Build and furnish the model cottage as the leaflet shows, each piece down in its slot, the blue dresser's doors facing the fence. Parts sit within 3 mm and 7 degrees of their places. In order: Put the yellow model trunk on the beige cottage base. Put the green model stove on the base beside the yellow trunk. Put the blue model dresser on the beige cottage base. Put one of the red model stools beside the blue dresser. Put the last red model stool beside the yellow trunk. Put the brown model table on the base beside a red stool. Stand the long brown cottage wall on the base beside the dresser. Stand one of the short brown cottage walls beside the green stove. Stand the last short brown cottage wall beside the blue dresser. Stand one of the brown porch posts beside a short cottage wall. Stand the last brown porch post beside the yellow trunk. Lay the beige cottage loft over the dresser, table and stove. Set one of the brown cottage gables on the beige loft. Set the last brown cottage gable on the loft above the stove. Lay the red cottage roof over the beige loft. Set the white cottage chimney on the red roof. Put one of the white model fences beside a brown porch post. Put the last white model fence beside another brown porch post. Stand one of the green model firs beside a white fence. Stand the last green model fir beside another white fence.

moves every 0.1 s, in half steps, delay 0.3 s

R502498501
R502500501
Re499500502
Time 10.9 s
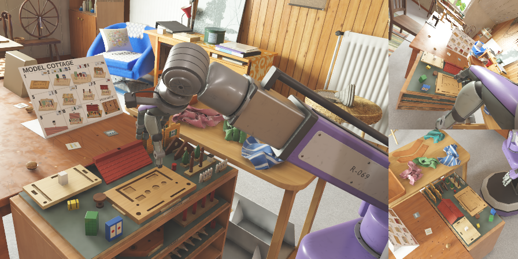C526 R485584403500600500458500591093t515490622i521603619m504605623r487605619l472601598e523544382

Re498500499
Re500496500
Re501496498
Re500496500
Re500496500
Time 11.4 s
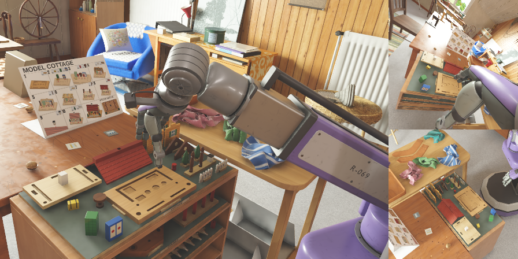C526 R485584403500600500458500591093t515490622i521603619m504605623r487605619l472601598e523544382

Re500494500
Re501494498
Re501494498
Re503492499
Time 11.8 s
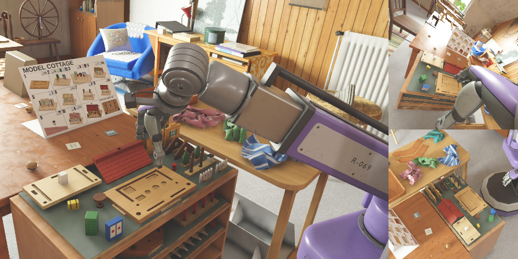C526 R485584403500600500458500591093t515490622i521603619m504605623r487605619l472601598e523543382

Re500494500
Re501494498
Re501494498
hold
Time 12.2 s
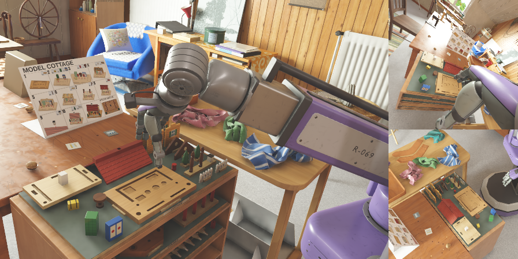C526 R485584403500600500458500591093t515490622i521603619m504605623r487605619l472601598e524542382

R502496501e498496499
hold
hold
hold
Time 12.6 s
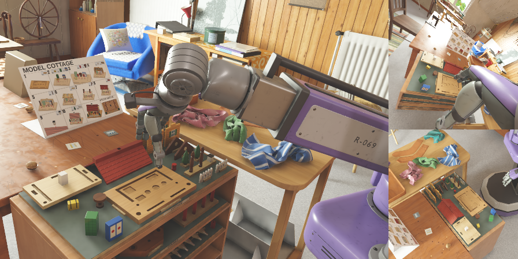C526 R485584403500600500458500591093t515490622i521603619m504605623r487605619l472601598e524541382

hold
hold
hold
Ri501500500m501500500r500487503l500496502
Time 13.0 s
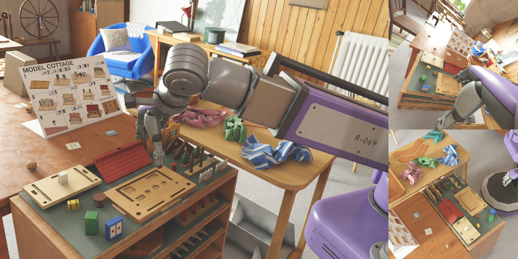C526 R485584403500600500458500591093t515490622i521603619m504605623r487605619l472601598e524541382

Ri502500500r500461499l501477507
Rm502500500r502436478l506450499
Ri502500500r503443462l509441480
Rr503464461l508454468
Rr502487475l505478474
Rr501496490l503493485
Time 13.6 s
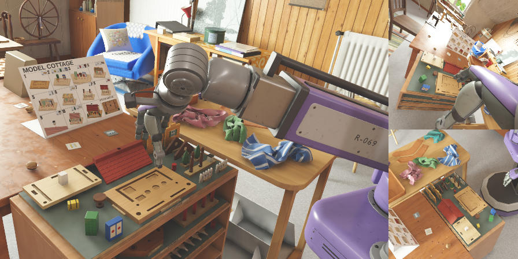C526 R485584403500600500458500591093t515490622i523603619m505605623r488568619l473579605e524541382

Rt500501500m500499500r501499496l502498493
R492498512t500505500i500496501m500496500
R477500523t500508500i500493502m500492500
R454520539t500510500i500491503m500490500
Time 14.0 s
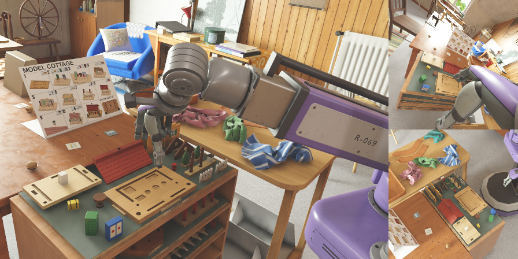C526 R485584403500600500458500591093t515490622i524603619m506605623r491532580l480533575e524540382

R439546550t500511500i500493502m500489500
R424566561t500511500i500493502m500489500
R417574567t500511500i500492501m500488500
R415576570t500510500i500490501m500488500
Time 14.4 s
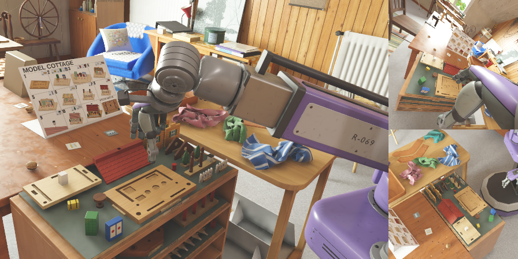C526 R480585407500600500458500591085t515498622i524597621m506598623r492532579l481532571e520541385

R417574571501498503500t500507500i500489500m500488500
R415576570t500506500i500489500m500489500
R416574569t500505500i500489500m500489500
R415576570t500505500i500489500m500495500
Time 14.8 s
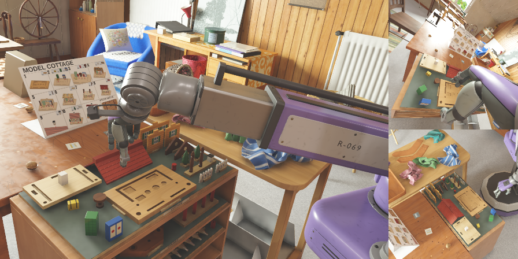C526 R464599420501600500458501591060t515510622i524587623m506584623r492532579l481532571e504552396

R416576569t500506500m500495500
R419582565t500507500i500495500m500496500
R424588561t500508500i500496500
R435594552t500504500
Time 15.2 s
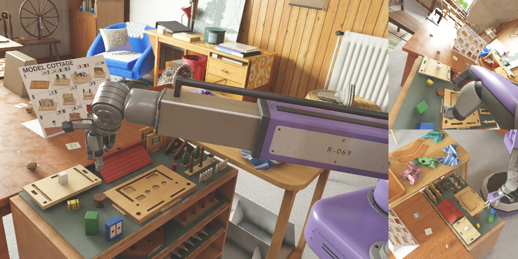C526 R447615433501600500457501590040t515517622i524573623m506571623r492532579l481532571e487565408

R450596541t500505500
R470592526t500505499i499497500m500497499r500499499l501500499
R486584513t500501500i499500500m501500500r500500499l501500500
R498566503t500501500i500501500
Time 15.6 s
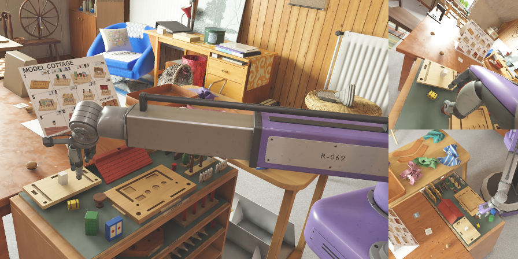C526 R431632446501600500457500590027t515525622i524567623m506567623r492532579l481532571e472580418

R502550501
R502528501500498500500m500501500
R500512500
R501500498
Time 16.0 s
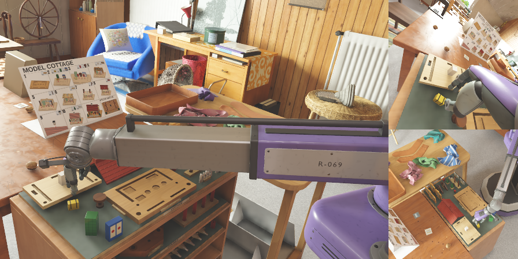C526 R427649449500600500457500590023t515528622i523566623m507566623r492531578l482532570e467595421

hold
R503496499
hold
hold
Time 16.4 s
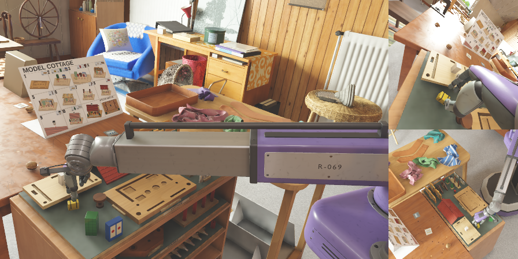C526 R427654449500600500456500590024t515528622i524567623m507567623r492532578l482532570e467599422

hold
hold
R503496499
hold
hold
R502496501
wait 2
R500502500
R498510499
R498522499
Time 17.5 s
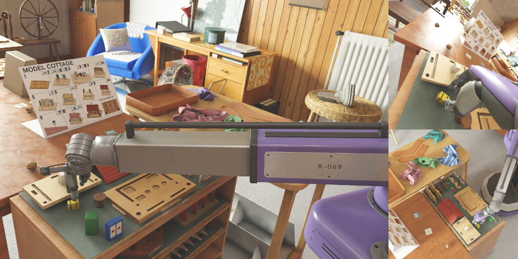C526 R427653449500600500456500590024t515528622i524567623m507567623r492532578l482532570e467598422

R501532498
R503534499
R503528499
R502514501
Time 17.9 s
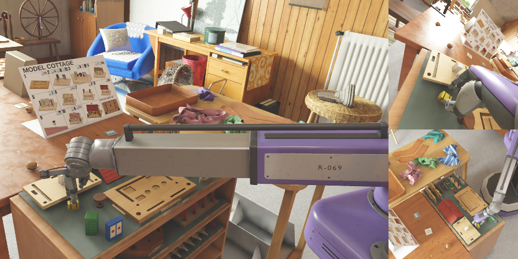C526 R427656449500600500456500590024t515528622i524567623m507567623r492532578l482532570e467600422

hold
hold
R503498499
hold
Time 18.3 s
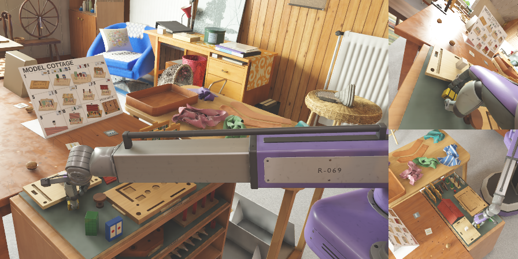C526 R427661449500600500456500590024t515528622i524567623m507567623r492532578l482532570e467605421

Rt500504500i500497500m500497500
Rt500506500i500495500m500495500
Ri500495500
Rt499505500i500495499m500495500
Rt500500499i500499500m500499500
Rt500506498i499497500m499497499r500499499l500500499
Rt501512495i499495499m499495497r500499496l501499497
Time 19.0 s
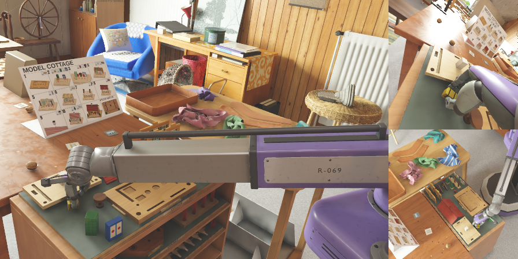C526 R427661449500600500456500590016t516532622i524564623m507564623r492532578l482532570e467606422

Rt502516494i499493498m499493497l502499496
R503486499i499493498r500499496
R504466501i499492498m500492497r500499496l502500496
R518444505r500499496l501499496
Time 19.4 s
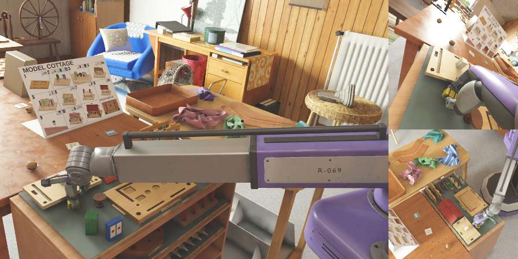C526 R427661449500600500456500590014t515533622i524563623m506562623r492531577l482532569e467606422

R543428512499496502500r500499496l501499496
R572436518499488502500r500499496l501499496
R597456525500478500500r500499496l501500497
R610482527500470500500r500499496l501500497
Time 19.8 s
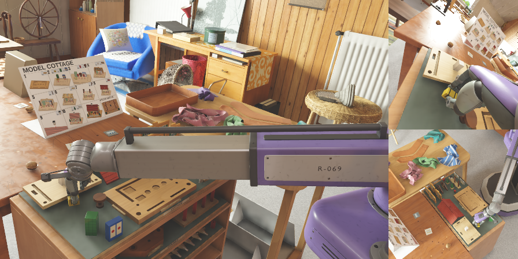C526 R428656450500600500456500590013t515534621i524562623m506562623r492530573l483531564e468601422

R617498532500464500500r500499496l500500498
R615504531500462500500
R609506529500466500500r500500496l500501499
R597510525500474500500
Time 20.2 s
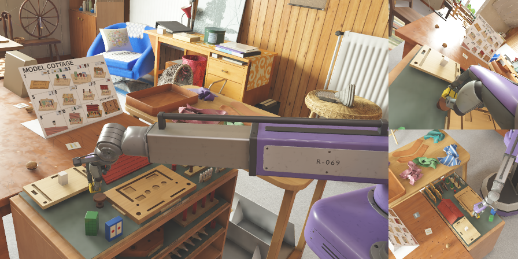C526 R445647454500600500445500583013t515534621i524562623m506562623r492529569l484530560e488593427

R582518522500482500500
R562526516
R538532509
R518528503499500497500
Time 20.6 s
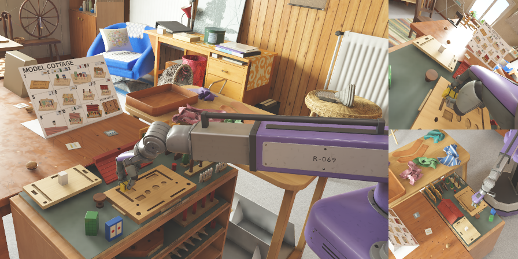C526 R466649460499600500427500568013t515534621i524562623m506562623r492528565l483531557e513594435

R506514502
hold
R502498501
hold
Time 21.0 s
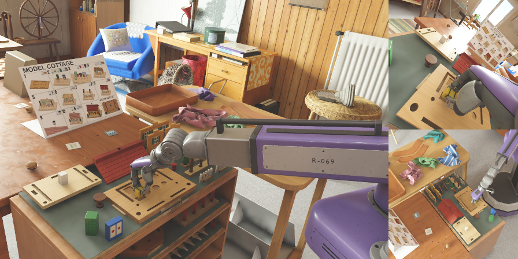C526 R475655462500600500424500565013t515534621i524562623m506562623r492528565l483531557e521598437

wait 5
R503502499502498504500
R504506498504496508500
R506510499503496507500
R503510499
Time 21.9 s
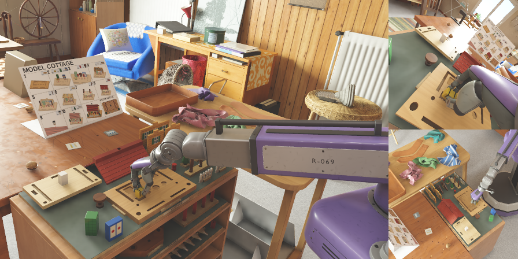C526 R475655462500600500424500565013t515534621i524562623m506562623r493528565l483531557e521599437

R502510501
R500508500
R502506501
hold
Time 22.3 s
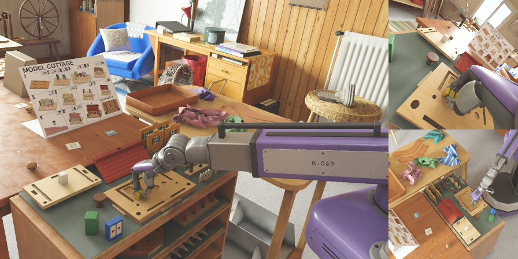C526 R475657462497600501423497564013t515534621i524562623m506562623r493528565l483531557e523601437

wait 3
Rt501507498i499496499m500496499l501500500
Rt500499500i500499500m500499500r500500501l500500501
Ri500501500m500501500r500500501l499500500
Rr500500499l500500501
Rt500500499i500501500m500501500r500500499l501500500
Rt500499500i500502500m500502500l501500500
Rt500497500i500503500m500503500
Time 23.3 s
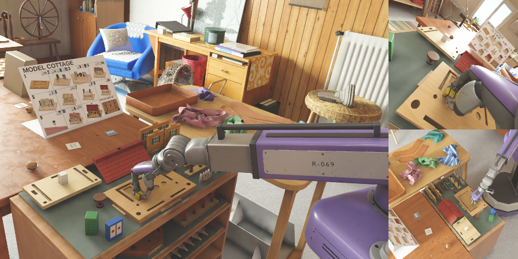C526 R475658462497600501423497564016t515532622i524563623m507563623r493528566l483531557e523602437

Rt500497500i500503500
Rt500497500m500502500r500500503l500500504
Rr499501506l500501508
Rm500501500l500500506
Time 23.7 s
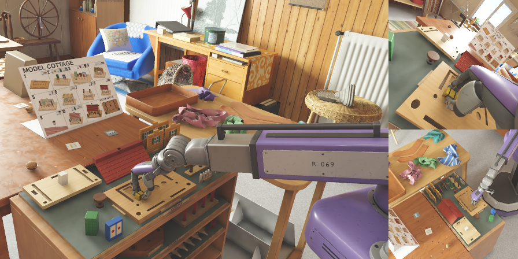C526 R475659462497600501423497564019t515531622i524565623m507565623r493528565l483531557e523602437

Rl500500506
R503496499r499502505l499501507
hold
R503486499r500501503
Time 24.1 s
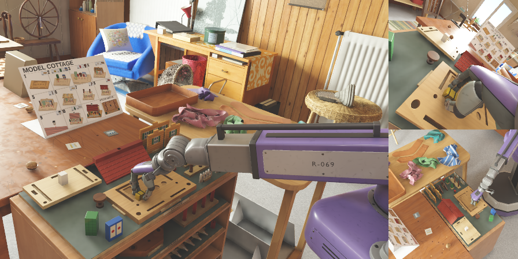C526 R475659462497600501423497564023t515528621i524567623m507567623r492529571l483531563e523602437

R500468500r500501502
R494452491500498500500r500500502l501501502
R481444475500494500500
R468452458500486500500
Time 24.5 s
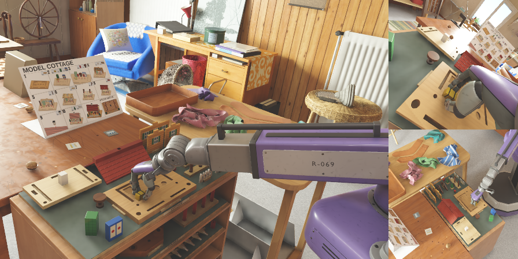C526 R475658462497600501423497564024t515528621i524567623m507567623r491531576l481532569e523602437

R459468447500476500500
R455484442498464499500
R451488437498454499500
R448490435498446499500
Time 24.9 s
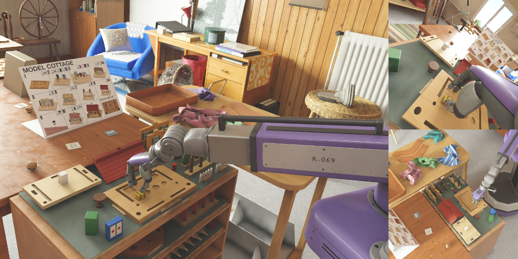C526 R472648457497600501420497560024t515528621i524567623m507567623r491531578l482532570e521594434

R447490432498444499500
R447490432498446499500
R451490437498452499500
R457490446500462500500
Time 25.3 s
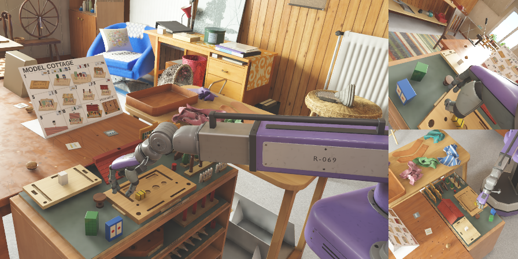C526 R462646445498600500406498535024t515528621i524567623m507567623r491531578l482532570e514591431

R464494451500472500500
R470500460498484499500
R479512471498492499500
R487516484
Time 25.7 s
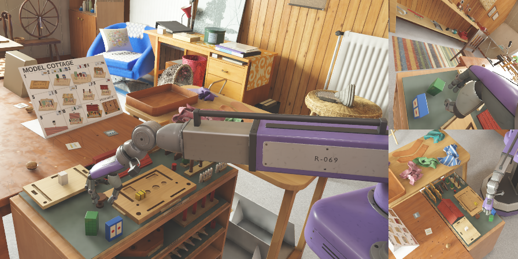C526 R452644433500600500400500503024t515528621i524567623m507567623r491531578l482532570e504590429

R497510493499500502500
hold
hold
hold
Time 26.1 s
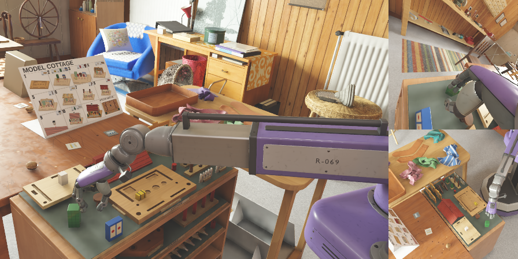C526 R447646426501600500400501495024t515528621i524567623m507567623r491531578l482532570e498591425

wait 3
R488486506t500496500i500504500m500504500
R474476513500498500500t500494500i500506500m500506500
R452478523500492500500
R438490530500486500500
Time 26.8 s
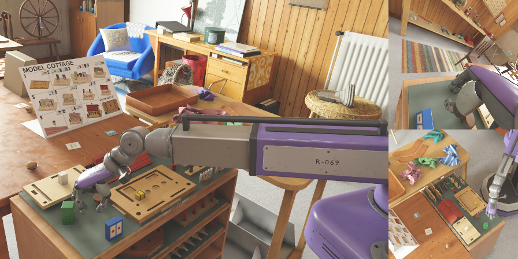C526 R447647426500600500400500496024t515528621i524567623m507567623r491531578l482532570e499592425

R432498531500486500500
R439502528500488500500
R459510520
R475516515
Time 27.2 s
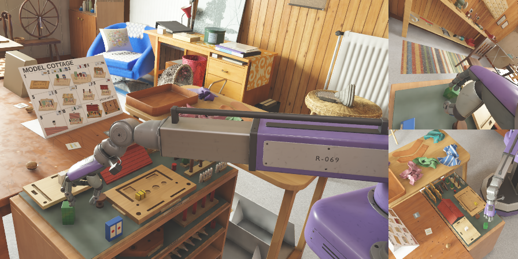C526 R438643430501600500400501491035t515523622i524573623m507573623r491531578l482532570e490589430

R491514506501500503500
hold
hold
hold
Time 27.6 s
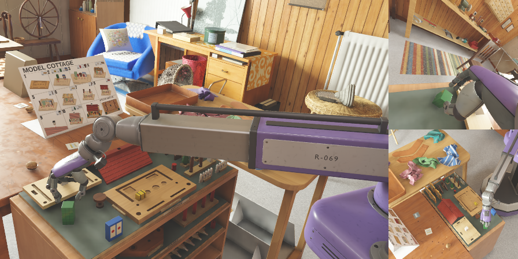C526 R429646435501600500401501485035t515523621i524573623m507573623r491531578l482532570e479591436

hold
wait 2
R502502501
R500508500
R500520500
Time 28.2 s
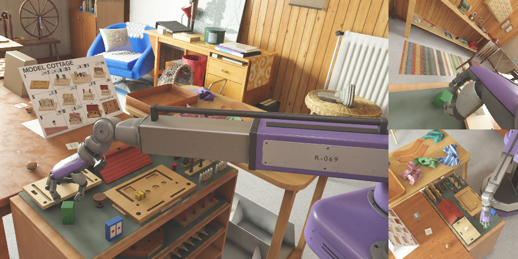C526 R428647435500600500401500485035t515523621i524573623m507573623r491531578l482532570e479592436

R503528499
R503530499
R503524499
R503512499
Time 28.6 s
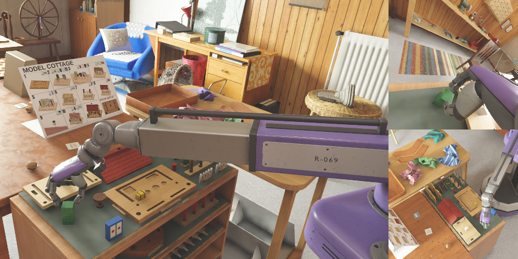C526 R428649435500600500401500485035t515523621i524573623m507573623r491531578l482532570e479594436

R503504499
hold
hold
hold
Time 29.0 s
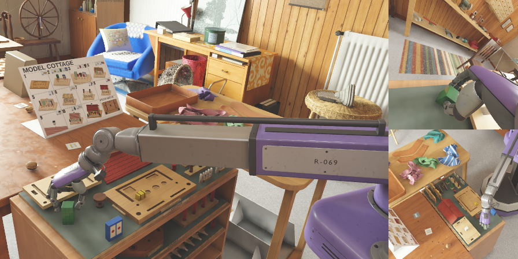C526 R428654435500600500401500485035t515523621i524573623m507573623r491531578l482532570e479599436

Rt500503500i500497500m500496500
Rt500505500i500495500m500495500
Rm500495500
Rt500504500i500495500m500495500
Rt500498500i500495500m500497500
Rt500502499i499499499m500498499r500500499
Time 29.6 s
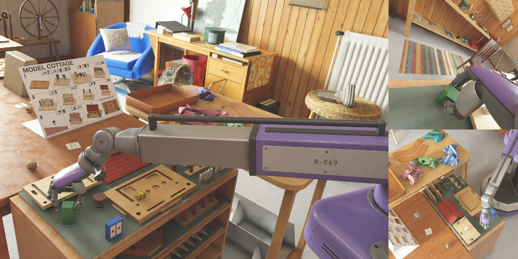C526 R428654435500600500401500485029t515525622i524570623m507570623r491531578l482532570e479599436

Rt501509497i499497499m499496498r500499497l501500498
Rt502517496i499496499m499494498r500499496l501499496
R502488501t501516496i499494499r500499496l502499496
R503470502t501514496i499493499m500493498r500499496l502499496
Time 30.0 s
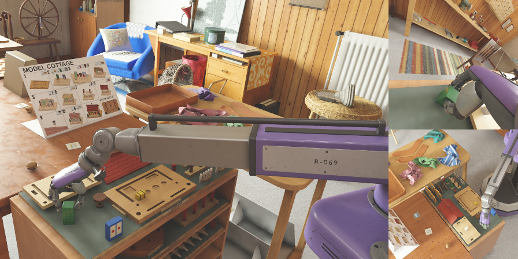C526 R428654435500600500401500485028t515524622i524567623m507567623r491531578l482532570e479599436

R512450511i499491498m500492497r500499496l502500496
R524438521500504500500r500499496l501499496
R538442533500512500500r500499496l501499496
R547456545500524500500r500499496l500499496
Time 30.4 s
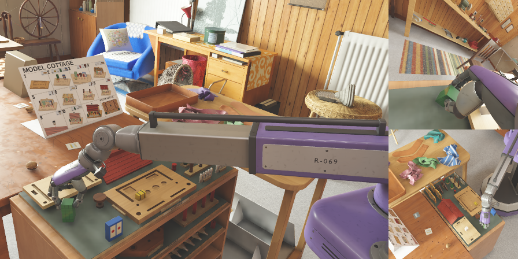C526 R428651435500600500401500485025t516528621i523568623m506568623r492530574l483531565e479597436

R556474553500536500500
R560486558500546500500i499493499r500499496
R563490560500554500500t500514496r500499496l500501498
R566492563501558498500
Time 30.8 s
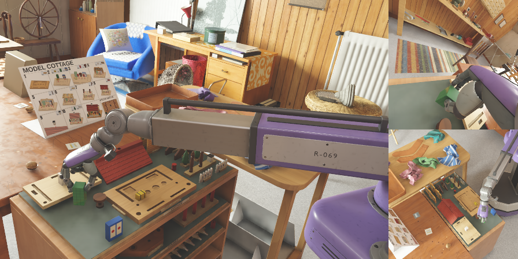C526 R436641442500600500400500496025t515527621i524567623m506567623r492529570l484530560e486588439

R566492563501558498500
R564494559501556498500t501514496r500500497
R559496555500550500500
R556500553503542499500
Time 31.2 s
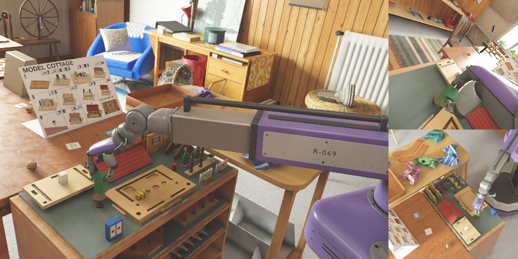C526 R448639455500600499405500533025t515527621i523567623m506567623r492528566l483531557e498586441

R549510549503530499500
R542524538501518498500
R530536528
R517538517
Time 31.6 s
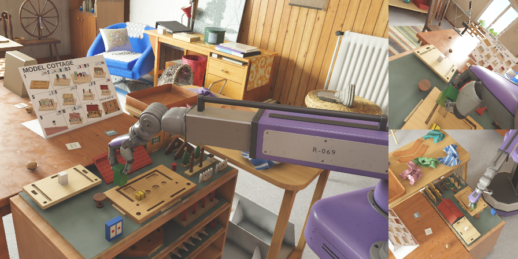C526 R459639466500600500421500561025t515527621i523567623m506567623r492528565l483531557e507586442

R508528506
hold
R503500499
hold
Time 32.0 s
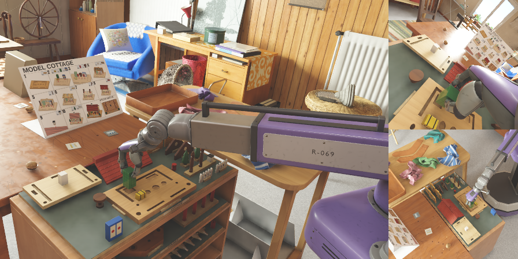C526 R464646471500600499424501565025t515527621i523567623m506567623r492528565l483531557e511591445

hold
R502498501
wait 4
R503502499499500504500
R503506499500500507500
R503508499
R503508499
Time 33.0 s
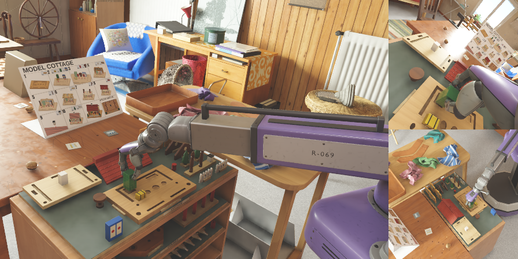C526 R465647471500600500424500565025t515527621i523567623m506567623r492528565l483531557e511592446

R503510499
R503510499
hold
hold
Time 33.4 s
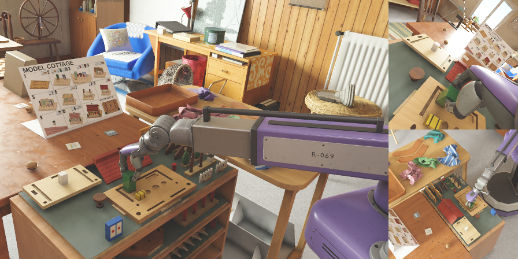C526 R465649471497600500424498565025t515527621i523567623m506567623r492528565l483531557e512594445

R502498501
hold
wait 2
Rt501507498i500496499m500496499
Rt500501500i500501500m500501500r500500501
